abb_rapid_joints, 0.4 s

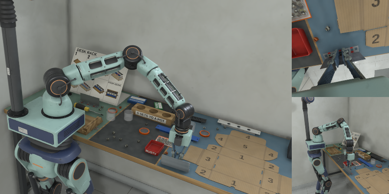R joints 42 70 -53 81 60 59 69, 198 -555 22, -1 0 -100, 5 -100 0, 11. Torso joints 425. Base. Camera -980 -825 962, 83 32 -45, 40 -91 9
MoveAbsJ [41.9,69.8,-52.8,81.4,59.9,59.1,69.1], vmax, fine, tool0;
g_MoveTo 11.2;
Set_torso [425.4];
Set_base [0.0,0.0,0.0];

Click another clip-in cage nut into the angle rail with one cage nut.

MoveAbsJ [41.5,70.3,-53.6,81.4,60.9,59.5,68.7], vmax, fine, tool0;
g_MoveTo 26.2;
